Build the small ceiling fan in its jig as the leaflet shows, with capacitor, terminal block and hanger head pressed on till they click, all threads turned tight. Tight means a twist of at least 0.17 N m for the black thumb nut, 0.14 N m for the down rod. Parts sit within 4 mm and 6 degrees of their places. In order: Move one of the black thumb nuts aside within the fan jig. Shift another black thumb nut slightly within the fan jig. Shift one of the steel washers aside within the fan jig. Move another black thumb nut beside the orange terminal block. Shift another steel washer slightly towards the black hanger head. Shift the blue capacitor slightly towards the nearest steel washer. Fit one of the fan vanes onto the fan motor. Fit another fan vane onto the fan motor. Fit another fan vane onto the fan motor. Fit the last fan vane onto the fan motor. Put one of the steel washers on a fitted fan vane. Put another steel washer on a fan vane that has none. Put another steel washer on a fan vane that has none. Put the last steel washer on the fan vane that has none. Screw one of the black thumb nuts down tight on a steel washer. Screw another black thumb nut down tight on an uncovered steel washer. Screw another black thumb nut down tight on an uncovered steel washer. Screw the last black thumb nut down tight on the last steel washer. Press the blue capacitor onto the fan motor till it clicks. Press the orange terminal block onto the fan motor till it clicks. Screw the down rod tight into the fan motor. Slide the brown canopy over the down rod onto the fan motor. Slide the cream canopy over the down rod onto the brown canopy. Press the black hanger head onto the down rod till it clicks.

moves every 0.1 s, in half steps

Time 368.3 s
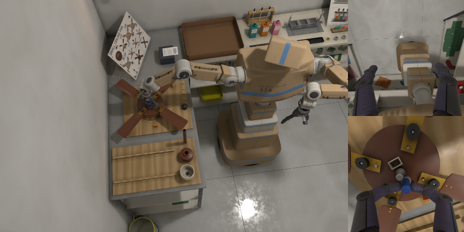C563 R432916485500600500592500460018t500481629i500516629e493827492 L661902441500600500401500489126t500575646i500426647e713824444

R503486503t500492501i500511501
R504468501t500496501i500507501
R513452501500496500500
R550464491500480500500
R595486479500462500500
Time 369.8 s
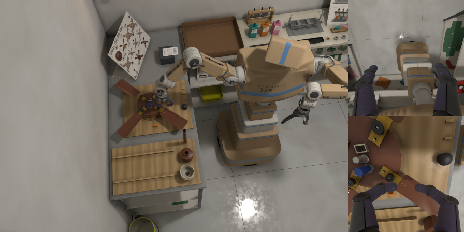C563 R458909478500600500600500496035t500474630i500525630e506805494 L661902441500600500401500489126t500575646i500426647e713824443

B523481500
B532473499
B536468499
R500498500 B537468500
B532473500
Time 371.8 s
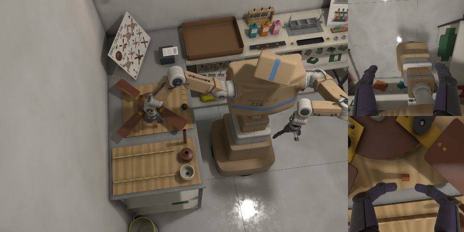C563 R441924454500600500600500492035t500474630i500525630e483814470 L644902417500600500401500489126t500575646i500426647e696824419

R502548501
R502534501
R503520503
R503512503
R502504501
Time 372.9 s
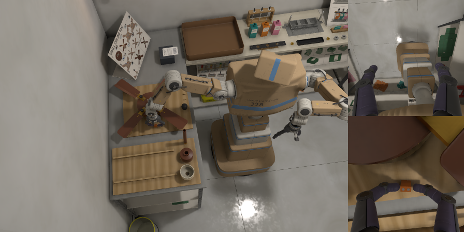C563 R441934454500600500600500491025t500480630i500521630e479821469 L644902417500600500401500489126t500575646i500426647e696824419

Ri500495500
Rt500502500i500495500
Rt500503500i500495500
Rt500499500i500499500
Rt500504497i500492495
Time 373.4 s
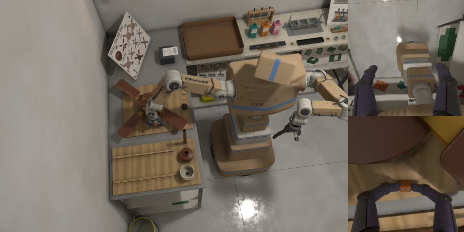C563 R441934454500600499600500491018t500481630i500516631e479821469 L644902417500600500401500489126t500575646i500426647e696824419

Rt500510494i500483490
Rt500514492i500478486
Ri500480487
Rt500515493i500478487
Rt500515492
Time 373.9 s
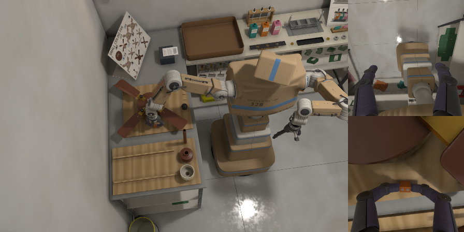C563 R441934454500600500600500491015t500482629i500514630e479821469 L644902417500600500401500489126t500575646i500426647e696824419

Ri500478486
hold
hold
R503476503
R500456503
R491436508500498500500
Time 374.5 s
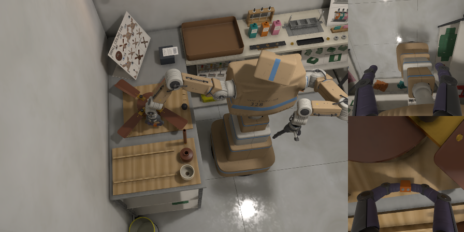C563 R441930454500600500600500491015t500483629i500515630e481818470 L644902417500600500401500489126t500575646i500426647e696824419

R477426514
R450422530500496500500
R429428547500492500500
R425438567501490498500
R436450585500488500500
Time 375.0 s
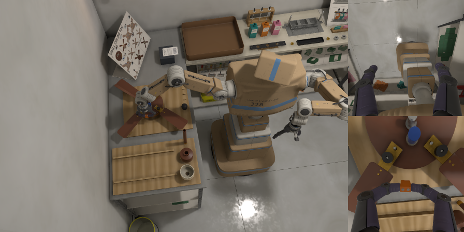C563 R427911464500600500600500497015t500483629i500515630e483814471 L644902417500600500401500489126t500575646i500426647e696824419

R462462602500488500500
R495474612500488500500
R528484614502488501500
R548494606502488501500
R545502574
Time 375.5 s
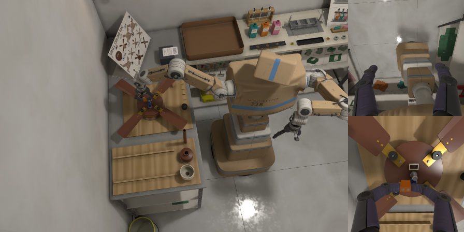C563 R427906492500600500600500508015t500483629i500515630e486812484 L644902417500600500401500489126t500575646i500426647e697824420

R528508538500498500500
R514528517
R505542507
R503532503
hold
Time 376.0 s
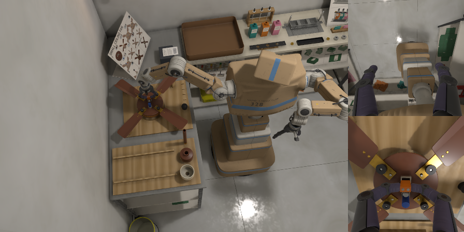C563 R431913497500600500600500509015t500483629i500515630e485814487 L644902417500600500401500489126t500575646i500426647e696824419

hold
hold
hold
R502502501500498500500
R502506501
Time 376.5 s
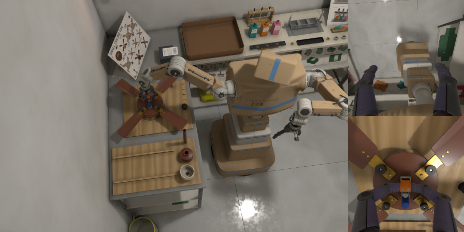C563 R431914497500600500600500510015t500483629i500515630e485814487 L644902417500600500401500489126t500575646i500426647e696824419

R503508503500498500500
R503508503
R503510503
R502508501
R502506501
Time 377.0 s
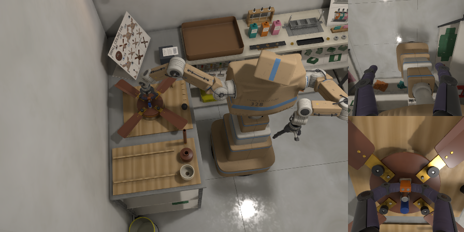C563 R431917497500600500599500511015t500483629i500515630e484816487 L644902417500600500401500489126t500575646i500426647e696824419

R502504501t500514492i500477484
hold
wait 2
R503500503
R503506503
R503510503
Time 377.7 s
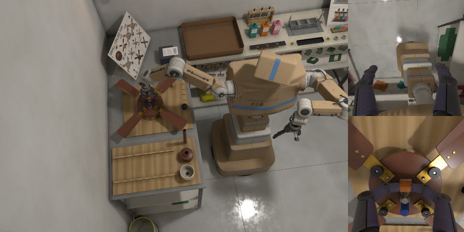C563 R431918497500600500599500510015t500483629i500515630e484817487 L644902417500600500401500489126t500575646i500426647e696824419

R502514501500500500500
R502514501
hold
R502512501
R503514503
hold
Ri500477487
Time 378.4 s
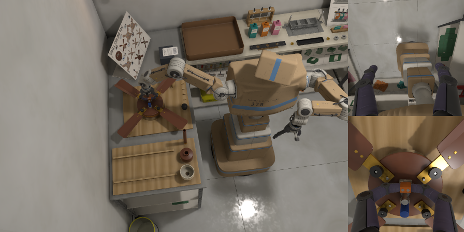C563 R431918497499600500599501511016t500483628i500515629e483818487 L644902417500600500401500489126t500575646i500426647e696824419

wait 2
R502506501t500510495i500483492
R502498501t500503499i500494498
R502496501t500499500i500501500
R503496503t500496500i500503500
R503494503t500494501i500506500
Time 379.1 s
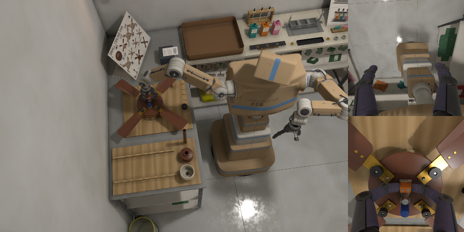C563 R431918497500600500599500510021t500480629i500517629e484817487 L644902417500600500401500489126t500575646i500426647e696824419

R503490503t500491501i500509501
R502480501t500495501
R502472501
R503470503
R503470503
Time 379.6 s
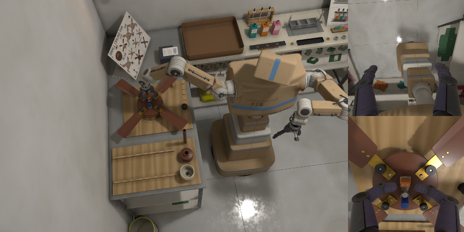C563 R431913497500600500599500510035t500474630i500525630e485814486 L644902417500600500401500489126t500575646i500426647e696824419

R502480501
hold
hold
hold
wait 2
R503494503 L502496501
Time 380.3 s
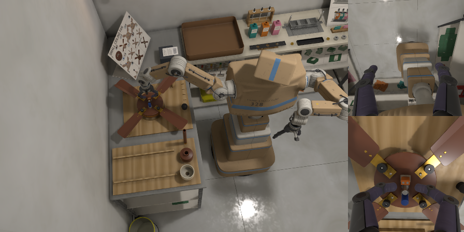C563 R431911497500600500599500510035t500474630i500525630e486813486 L644902417500600500401500489126t500575646i500426647e696824419

R503488503e499492502 L502488501e497490500
R502478501e497482503 L503478503e496478502
R500466503e496472502 L502466504e496468502
R502458504e499464502 L502458504e496462502
R503448503e500456500 L502450501e496454505
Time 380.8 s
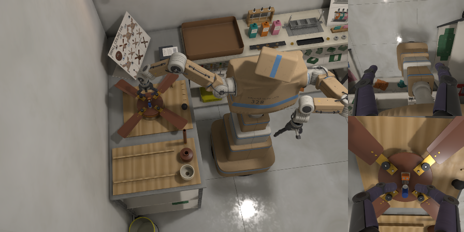C563 R431903497500600500599500510035t500474630i500525630e486807487 L644894417500600500401500489126t500575646i500426647e696818420

R502446501e500456500 L502448501e496452505
R502450501e499458502 L502450501e497454503
R502454501e499460502 L502454501e496458502
R502456501e499462502 L503456503e496458502
R503458503e497464500 L502460504e496460502
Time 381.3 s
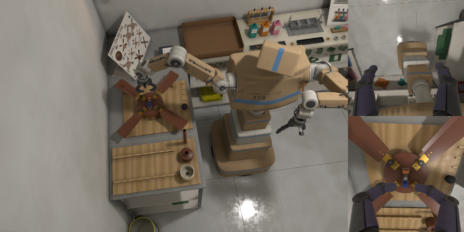C563 R431891497500600500599500511035t500474630i500525630e487795487 L644881417500600500401500489126t500575646i500426647e696806421

R503460503e497464500 L502462504e496462499
R502458504e497462500 L502458501e496460499
R502454501e497460500 L502454501e496456502
R503456503e497462500 L503458503e497458500
R503456503e497460500 L503458503e497458500
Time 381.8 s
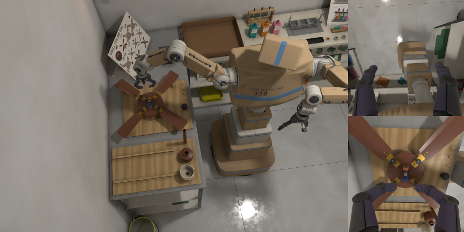C563 R431880497500600500599500510035t500474630i500525630e487783488 L644871417500600500401500489126t500575646i500426647e696795421

R503456503e497462500 L503458503e496458499
R502456501e497462500 L502456504e496458499
R502454501e497460500 L502454504e494458500
R502454501e497460500 L502456501e494458500
R503454503e499460502 L502456501e497456500
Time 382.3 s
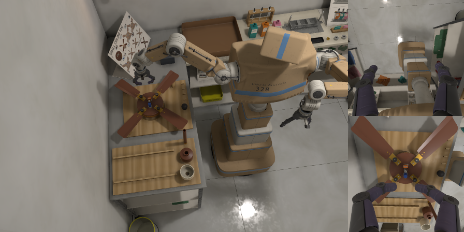C563 R431868497500600500599500511035t500474630i500525630e486772488 L644859417500600500401500489126t500575646i500426647e696783421

R503454503e497460500 L503454503e497456500
R503456503e497462500 L503456503e497458500
R503460503e497464500 L503462503e496462499
R502470501e493470502 L502472504e495468496
R503480503e494480500 L502480504e495478496
